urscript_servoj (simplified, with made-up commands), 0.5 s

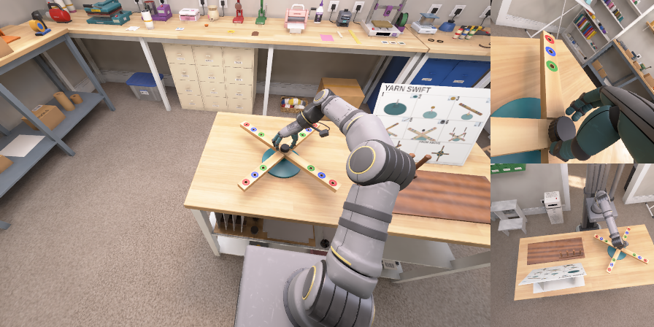R joints 20 49 32 65 14 77 -102, 539 87 98, 1 0 -100, -20 98 0, 42, tips 13 12 105, 20 66 106, 6 66 105. Torso joints 517. Base. Head 8 52. Camera 15 169 643, 61 8 -79, 14 -99 0
servoj([0.3438, 0.8501, 0.5549, 1.1333, 0.2380, 1.3382, -1.7802])
rq_move(123)
set_thumb([0.013, 0.012, 0.105])
set_index([0.020, 0.066, 0.106])
set_middle([0.006, 0.066, 0.105])
set_torso([0.517])
set_base([0.000, 0.000, 0.0000])
set_head([0.1388, 0.9084])

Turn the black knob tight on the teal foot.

servoj([0.1941, 1.0839, 0.5654, 0.7140, 0.0747, 1.7432, -2.0412])
rq_move(202)
set_thumb([0.012, 0.019, 0.105])
set_index([0.020, 0.057, 0.106])
set_middle([0.006, 0.057, 0.105])
set_base([0.000, 0.000, 0.0003])
